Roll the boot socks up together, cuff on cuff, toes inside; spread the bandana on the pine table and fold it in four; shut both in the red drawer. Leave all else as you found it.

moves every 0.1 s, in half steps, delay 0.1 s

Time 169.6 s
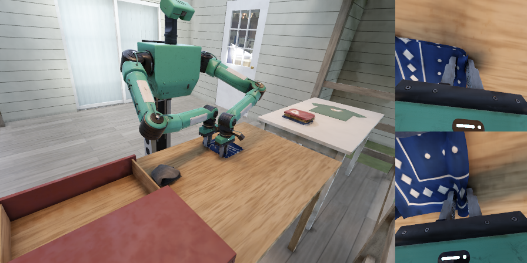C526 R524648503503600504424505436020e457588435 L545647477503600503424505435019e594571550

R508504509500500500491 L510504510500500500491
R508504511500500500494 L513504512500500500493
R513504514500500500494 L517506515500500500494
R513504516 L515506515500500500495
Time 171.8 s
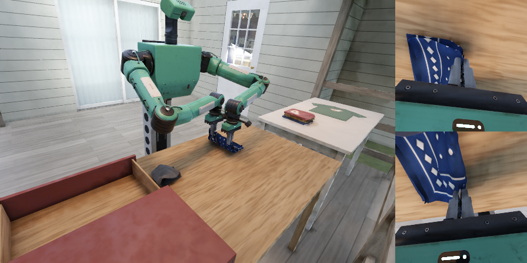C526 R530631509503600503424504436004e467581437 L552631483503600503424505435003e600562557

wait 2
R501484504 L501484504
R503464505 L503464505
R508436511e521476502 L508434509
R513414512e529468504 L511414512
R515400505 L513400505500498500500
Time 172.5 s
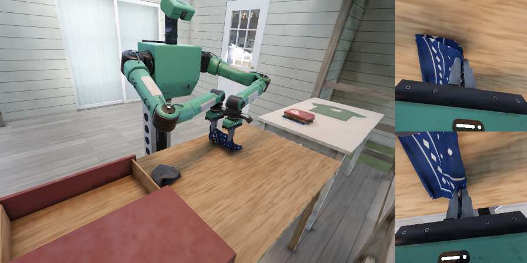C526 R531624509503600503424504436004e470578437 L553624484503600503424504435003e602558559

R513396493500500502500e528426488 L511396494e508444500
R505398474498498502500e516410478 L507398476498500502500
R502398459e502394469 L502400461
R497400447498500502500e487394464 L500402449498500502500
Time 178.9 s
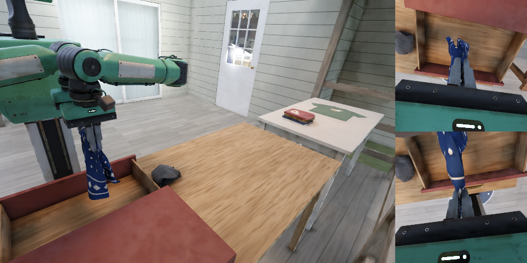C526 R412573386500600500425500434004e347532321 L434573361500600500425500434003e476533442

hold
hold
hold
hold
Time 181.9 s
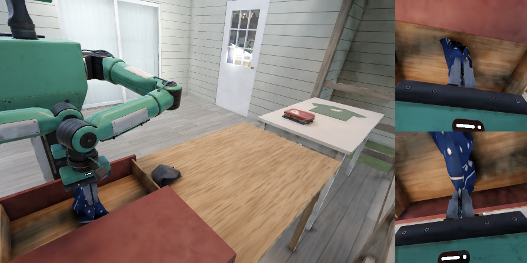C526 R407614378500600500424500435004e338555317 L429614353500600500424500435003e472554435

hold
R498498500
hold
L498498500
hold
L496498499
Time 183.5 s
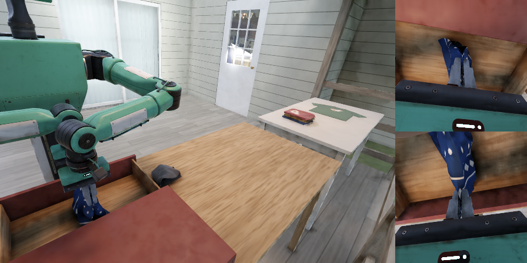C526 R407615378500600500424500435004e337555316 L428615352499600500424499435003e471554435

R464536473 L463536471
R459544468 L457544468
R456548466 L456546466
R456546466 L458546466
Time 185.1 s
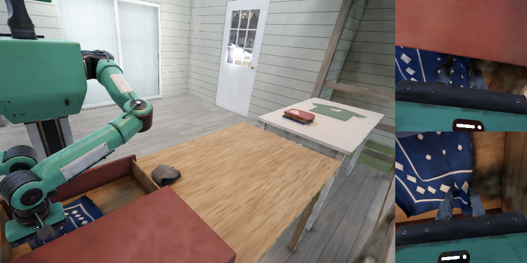C526 R383640358500600500424500435030e307565309 L405640332500600500424500435030e448568413

R498468500 L498468500
R500442502 L501442504
R506420509 L508420509
R518404519 L516404517
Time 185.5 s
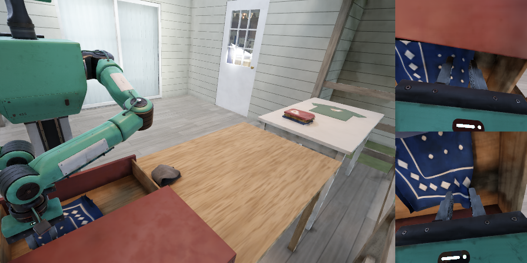C526 R383631358500600500424500435030e307559308 L405631332500600499424500435030e450563413

R528400527 L526398525
R535396530e549448502 L535396532
R535404532e550450504 L535404532
R528426525e542458506 L526426525
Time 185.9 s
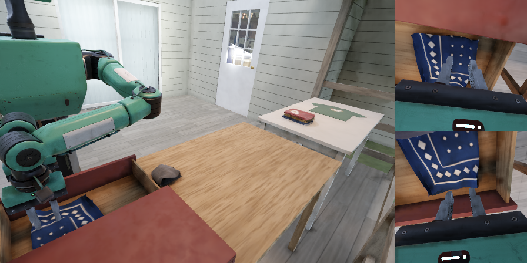C526 R388614362500600500424500435030e313552307 L410613336500600499424500435030e457555417

R518450517e527476505 L516450517502500502500
R508474509 L508474509
hold
hold
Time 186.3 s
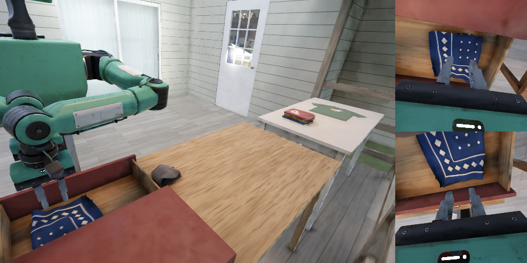C526 R392602365500600500424500435030e319546308 L414602340499600500424499435030e461549420

hold
hold
L501498504
L501500504
L501500504
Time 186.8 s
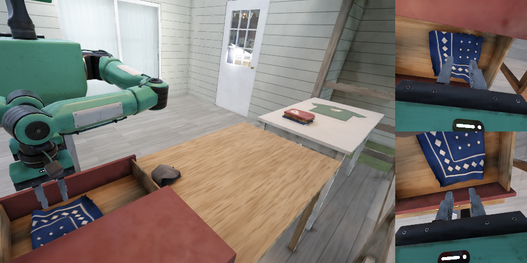C526 R392602365500600500424500435030e319546308 L414602340500600500424500435030e461549420

hold
hold
R499498506498512498500 L510500520500500500518
R498498513495526497500 L524502540500502500540
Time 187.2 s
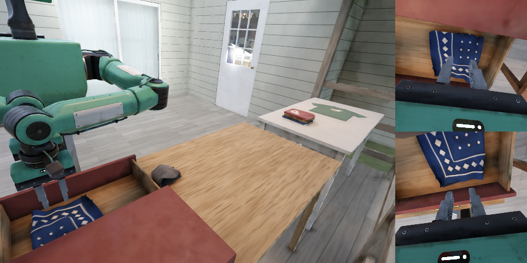C526 R392602365501600500422500437030e319546308 L414602341500600500424500435033e462550421

R497498527493544493500 L545508570500502500540
R497498544491560487500 L558512596500502500540
R493500565491572486500 L570516612500500500537
R490504580492578483500 L573518618e563504618
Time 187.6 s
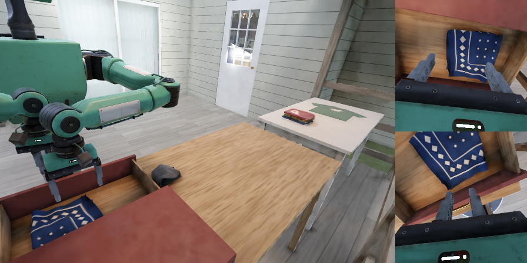C526 R391602373506600493404504472030e324547310 L426605358500600500423500436110e474551438

R486514593494580481500 L576520621e556502625
R485522597494578479500 L573520620500502500500e547504629
R485534595495578476500 L573524620e537506633
R485544587499578474500e584538554 L573524618e526504638
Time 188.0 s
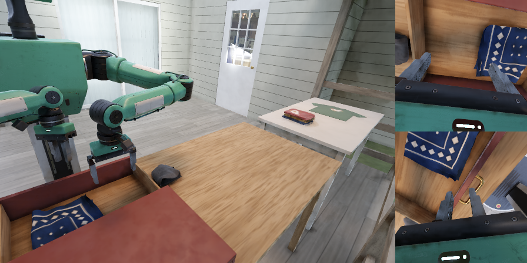C526 R389606390513598484403516520030e336552315 L439609380500600499423499436110e482551458

R488556570501574473500e567534550 L571526616502500502500e517502635
R490560551501568475500e556522546 L570528614e509498633
R490556533502554479500e535528534 L571534616502502500500
R495538515501534485500e514526518 L567538611
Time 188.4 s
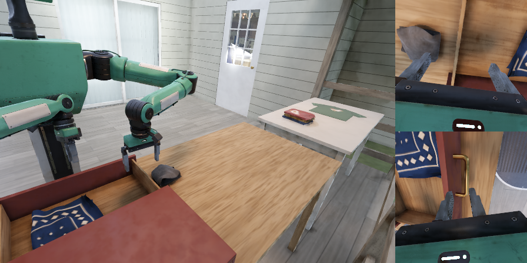C526 R387619404521594475433533566030e354561328 L457616407500600499423499437110e486551495

R495520505501516494500e502520508 L562546604
R496506501502506498500 L555550591
L540544565500502500500
L525534542
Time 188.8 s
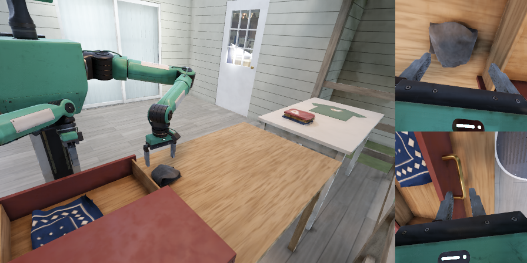C526 R387622405522594474439534572030e354563329 L469626426499600499422499437110e482551515

L510518518
hold
hold
hold
hold
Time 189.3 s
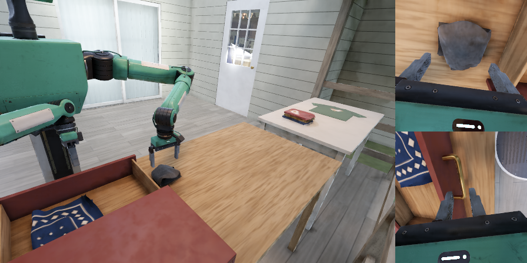C526 R387622405522594474439534571030e354563329 L470629428500600500422499438110e482551518

hold
R496500499 L495496497
hold
hold
hold
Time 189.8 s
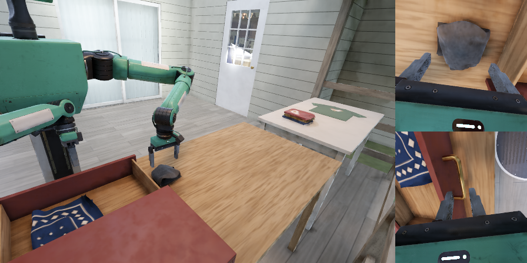C526 R387622404522594474439534571030e354563329 L470629428500600500422499438110e482551517

L500514498
L501532496
R498498500 L502546498
L502552498
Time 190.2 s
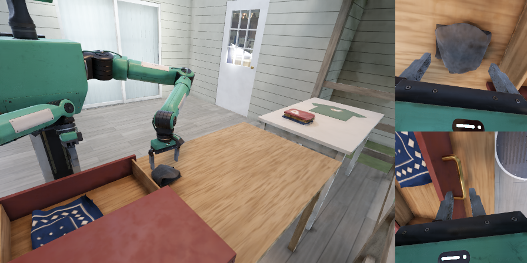C526 R387622405522594474439534571030e354563329 L471633427500600500422499438110e482553516

L500552500
L498548500
L496538501
L496528501500500498488
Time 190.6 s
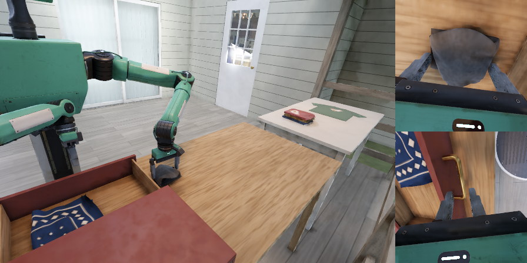C526 R387622405522594474439534571030e354563329 L471645427499600500422499438110e482558513

L498512500
L500502502500500500471
L500500502
L503500504500500500490
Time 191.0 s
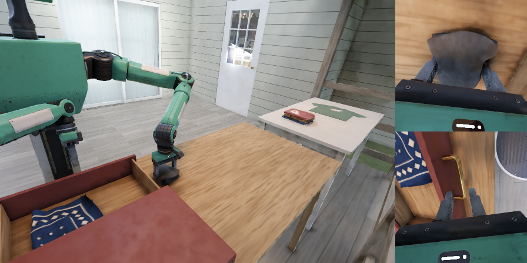C526 R387622405522594474439534571030e354563329 L471646427500600500422500438073e482558513

L503500504500500500490
L503500504500500500490
L500500502500500500490
L500500502500500500490
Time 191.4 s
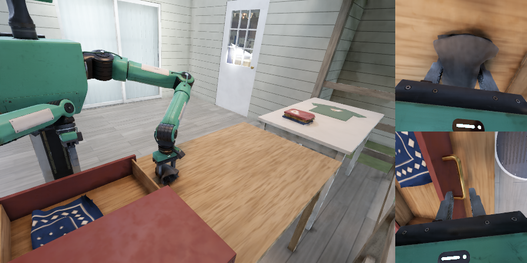C526 R387622405522594474439534571030e354563329 L472646428500600500422500438054e482558514

L498498502500500500490
L498496502500500500490
L498490500500500500490
L498478500500500500490e502488502
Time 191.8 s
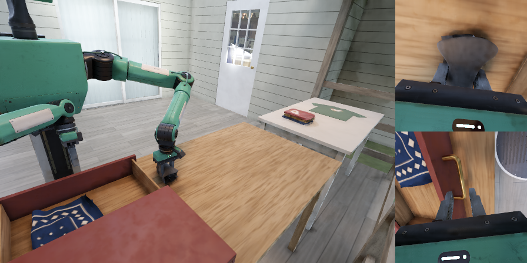C526 R387622405522594474439534571030e354563329 L472646428500600500422500438036e482558514

L496448499e503476504
L495420497500500500497
L495400497
L493394497
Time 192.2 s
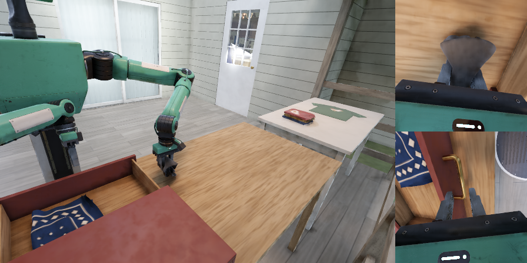C526 R387622405522594474439534571030e354563329 L472634428500600499422499438029e482554516

L495390497
L495394495
L495412497
L496436499
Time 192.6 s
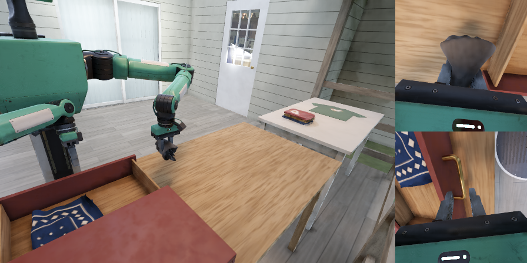C526 R387622405522594474439534571030e354563329 L471613427500600499422499438029e482548519

L496466499
L496486499
hold
hold
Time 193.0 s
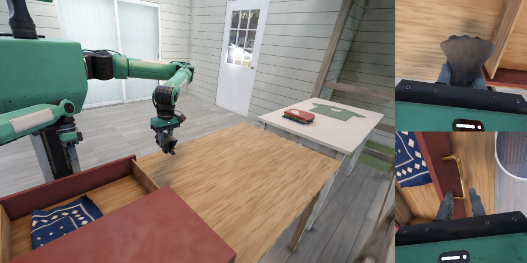C526 R387622405522594474439534571030e354563329 L471607427499600500422499438029e482546519

hold
L487498488
L476498470500498500500e511500465
L458500445e519500431
L442500426500498498500e522506406
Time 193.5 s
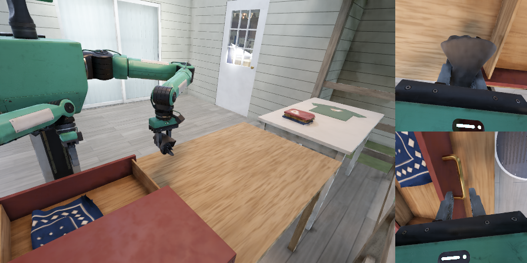C526 R387622405522594474439534571030e354563329 L469607424499600500422499437029e483546516

L431500414500498498500
L429498410500496500500
L429502410
L432512416500498500500
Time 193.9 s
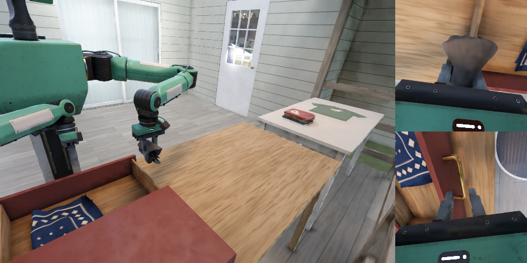C526 R387622404522594474439534571030e354564329 L455607405500600500423500436029e487549489

L441534432
L451558449
L462582465
L469594476
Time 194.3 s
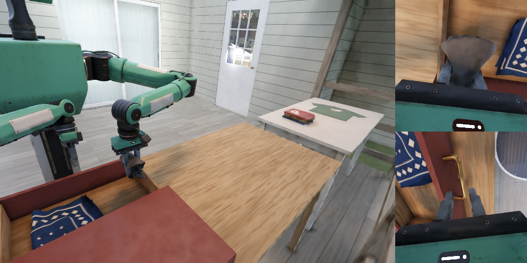C526 R387622404522594474439534571030e354564329 L445614393500600500424500435029e486553475

L474590481e486542470
L476580482
L478564484
L479556486
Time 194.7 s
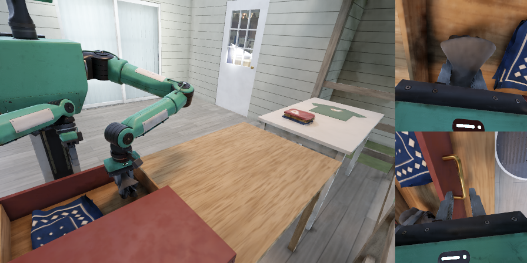C526 R387621405522594474439534571030e354563329 L439633388500600500424500435029e483562468

L483540489
L489524494498498500540
L493510497500498500540
L498502498500500498540
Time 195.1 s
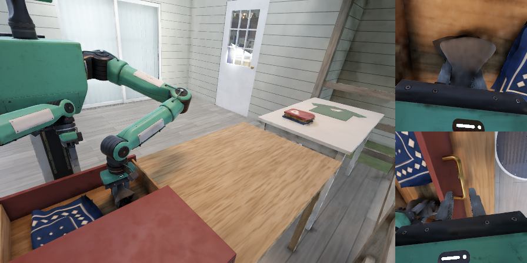C526 R387622404522594474439534571030e354563329 L436642385499600500424500435029e480568464

L498498500500500498540
L498498500500500500540
L498498500500500500540
L498498500500500500525
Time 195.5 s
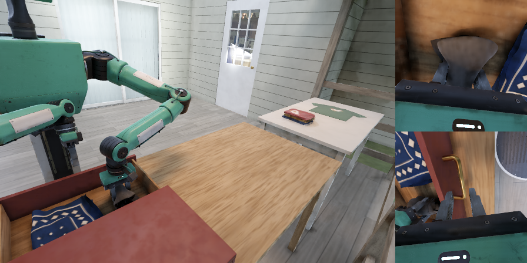C526 R387622405522594474439534571030e354563329 L436643385500600500424500435061e480568464

hold
hold
hold
L498496500
